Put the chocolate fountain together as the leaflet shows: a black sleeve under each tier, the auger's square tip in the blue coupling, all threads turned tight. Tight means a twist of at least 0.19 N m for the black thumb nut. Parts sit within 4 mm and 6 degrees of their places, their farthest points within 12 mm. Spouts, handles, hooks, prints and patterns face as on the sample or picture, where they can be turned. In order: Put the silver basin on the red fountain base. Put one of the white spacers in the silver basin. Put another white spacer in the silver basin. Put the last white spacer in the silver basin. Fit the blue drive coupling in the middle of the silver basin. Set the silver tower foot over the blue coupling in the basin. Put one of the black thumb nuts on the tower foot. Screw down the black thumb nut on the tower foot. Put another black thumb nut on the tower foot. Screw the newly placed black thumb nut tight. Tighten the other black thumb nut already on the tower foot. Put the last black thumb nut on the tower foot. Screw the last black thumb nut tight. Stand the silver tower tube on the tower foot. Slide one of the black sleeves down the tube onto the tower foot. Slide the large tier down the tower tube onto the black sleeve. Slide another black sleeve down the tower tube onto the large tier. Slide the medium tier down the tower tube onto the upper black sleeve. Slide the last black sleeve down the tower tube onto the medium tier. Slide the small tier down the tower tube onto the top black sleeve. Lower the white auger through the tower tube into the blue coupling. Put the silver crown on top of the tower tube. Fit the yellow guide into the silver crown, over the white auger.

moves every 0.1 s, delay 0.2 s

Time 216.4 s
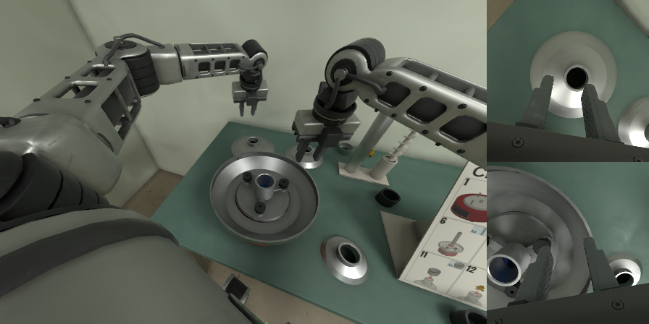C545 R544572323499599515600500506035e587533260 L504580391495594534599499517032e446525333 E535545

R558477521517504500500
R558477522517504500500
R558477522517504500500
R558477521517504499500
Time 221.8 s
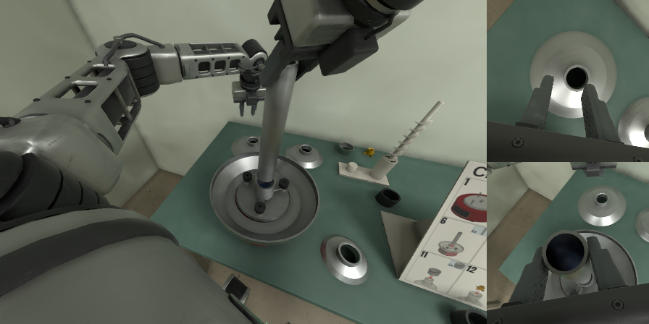C545 R514523314470571564590500543042e591515255 L504580391495594534599499517032e446525333 E535545

hold
R502503501
R503507501
R502510501
R501509500
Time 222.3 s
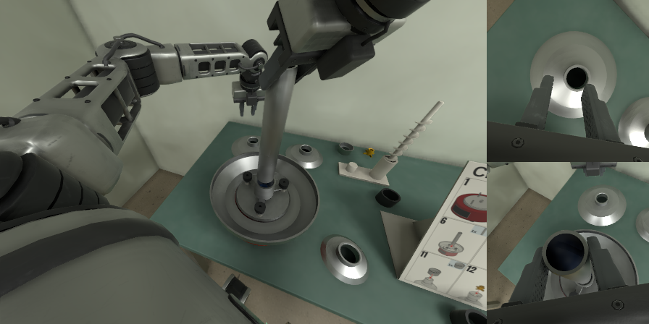C545 R514525314470571564590500543042e592515255 L504579391495594534599499517032e446525333 E535545

R500509499
R500508499
R500505500500500500500
hold
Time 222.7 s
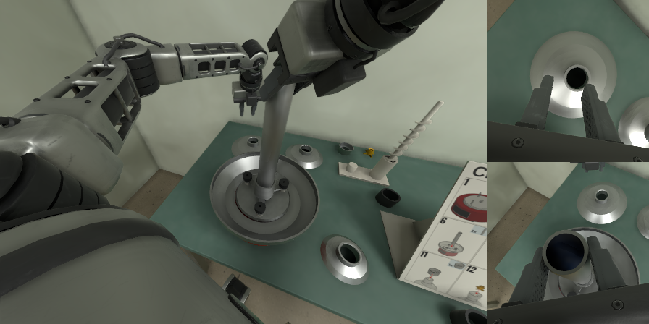C545 R515529314470571564590500543042e593518255 L504579391495594534599499517032e446525333 E535545

hold
hold
R500510499
R500520499
R501522500
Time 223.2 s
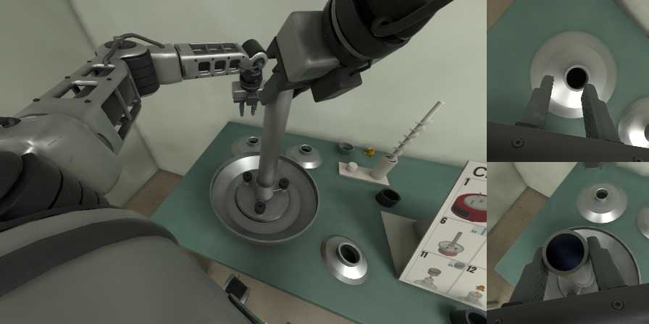C545 R515530314470571564590500543042e593519255 L504580391495594534599499517032e446525333 E535545

R501515500
R500508499
hold
hold
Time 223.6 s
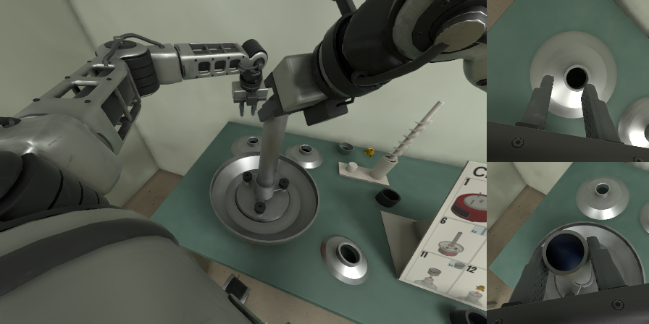C545 R515539314469571564590501543042e595524254 L504580391495594534599499517032e446525333 E535545

hold
R500503500499500500526
hold
hold
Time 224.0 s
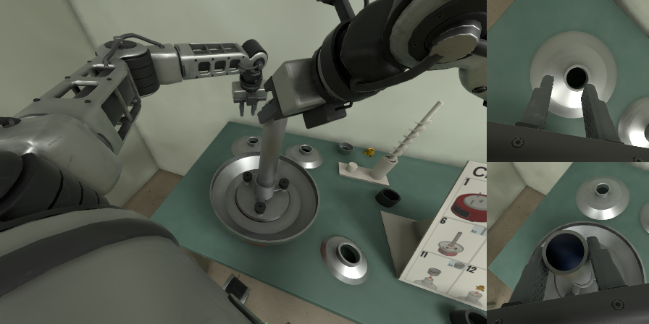C545 R515539314469570564590500543042e595524254 L504580391495594534599499517032e446525333 E535545

R500500500
R502495496
R506487489
R511482482
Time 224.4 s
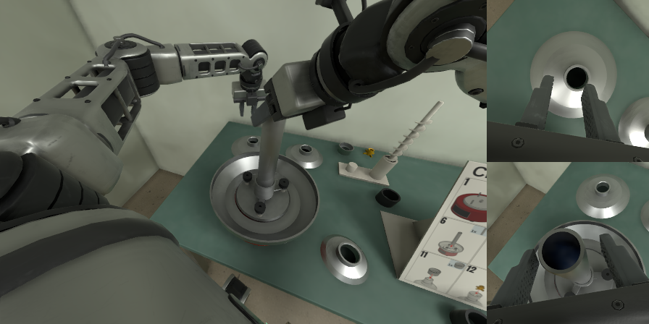C545 R515539314469571563590501543068e595525254 L504580391495594534599499517032e446525333 E535545

R515482477
R522490475
R531503476
R540515476
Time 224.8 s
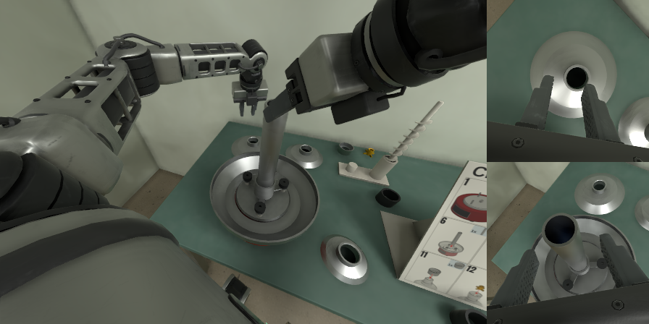C545 R520532306469571564590501543068e599522250 L504580391495594534599499517032e446525333 E535545

R547521474500500500500
R550522472500501500500
R551522471
R551522472500502500500
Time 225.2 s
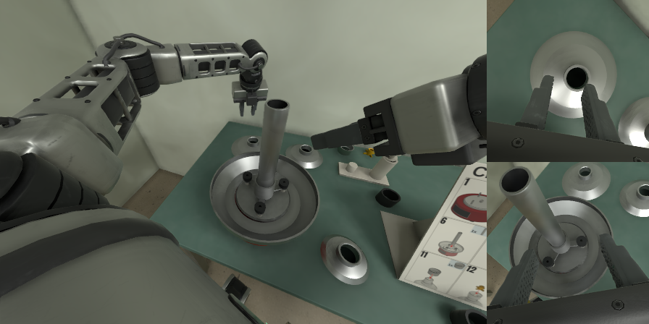C545 R538539295469570564590501543068e612529235 L504580391495594534599499517032e446525333 E535545

R552521472
R552521471501502500500
R552521471
R552522471500502500500
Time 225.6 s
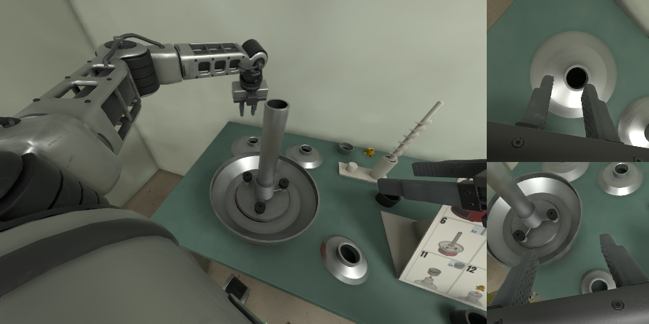C545 R560548283470570565591501541068e622539205 L504580391495594534599499517032e446525333 E535545

R551523470500502500500
R550524469500503499500
R550525469501503499500
R548526468501503500500
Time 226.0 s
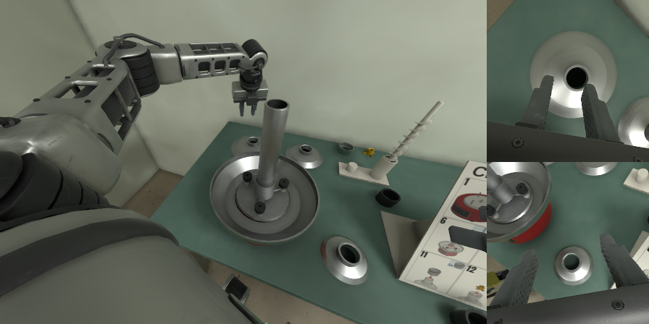C545 R582557270472569567592501538068e617537169 L504579391495594534599499517032e446525333 E535545

R548526467501503500500e473474466
R547527467501503500500
R546528467501503499500
R546528467501504499500
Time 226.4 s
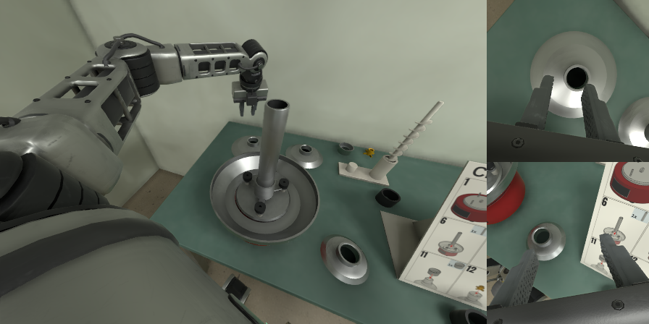C545 R602569256475568569594501533068e605523149 L504580391495594534599499517032e446525333 E535545

R545528467501504500500
R545528467501503500500
R545528466501503500500
R545528467501503500500
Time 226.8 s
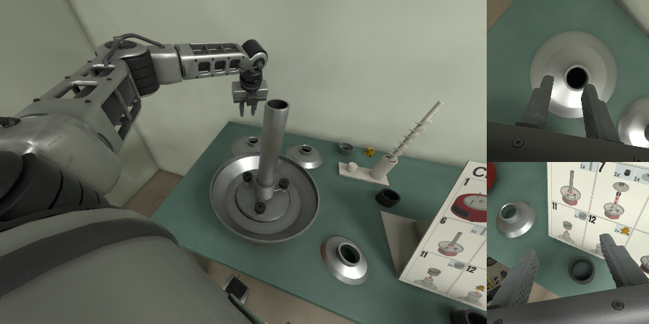C545 R622581242479566572596501528068e600521144 L504580391495594534599499517032e446525333 E535545

R545528467500503500500
R545528467500503499500
R546528467501504499500
R541528472501504500500
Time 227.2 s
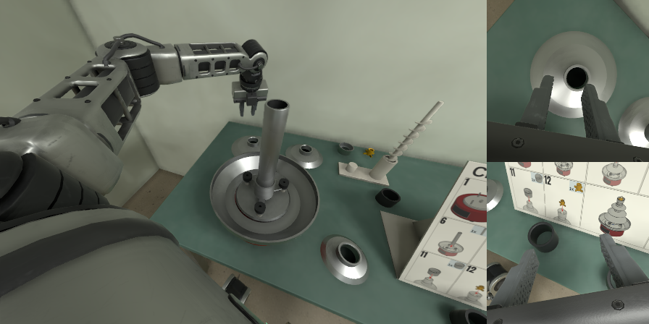C545 R642593228482565573597501524068e602524145 L504580391495594534599499517032e446525333 E535545

R533528481500503500500
R522527492500502499500
R511524503
R503517506
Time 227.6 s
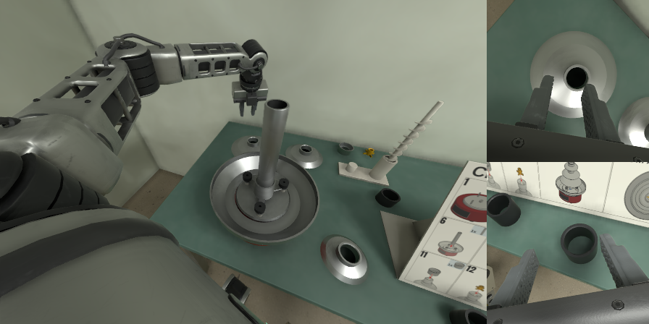C545 R657604218485564575598500519068e608531152 L504580391495594534599499517032e446525333 E535545

R501508504
hold
hold
R498507506
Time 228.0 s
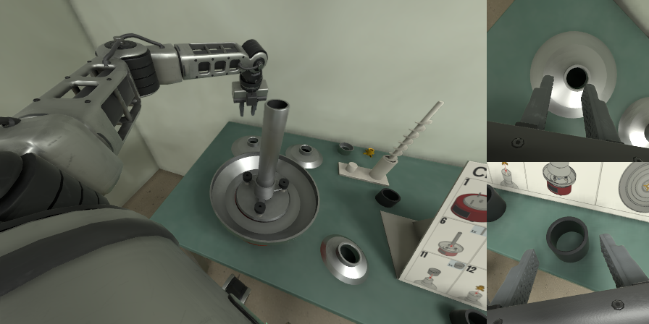C545 R659610219486564575598500519068e611534157 L504580391495594534599499517032e446525333 E535545

R496514513
R495518516500500501500
R497518516
R498516514
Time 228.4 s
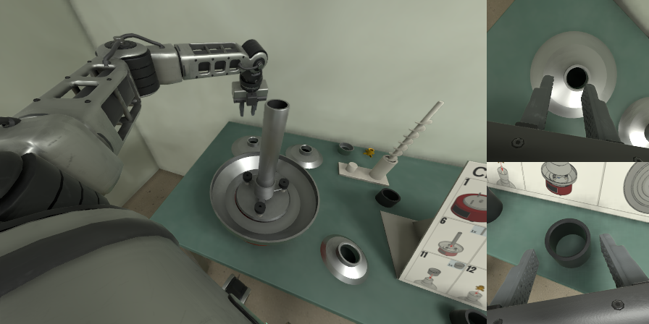C545 R658614223486564575598500519068e612536158 L504580391495594534599499517032e446525333 E535545

R498514511
R498508506
hold
hold
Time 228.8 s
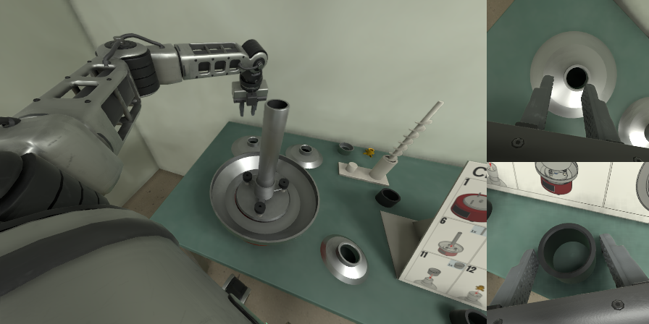C545 R657621228485564575598501519068e614540163 L504580391495594534599499517032e446525333 E535545

R500499500500500500460
R500499500500500500460
R500500500500500500460
R500500500500500500490
R500498500500500500490
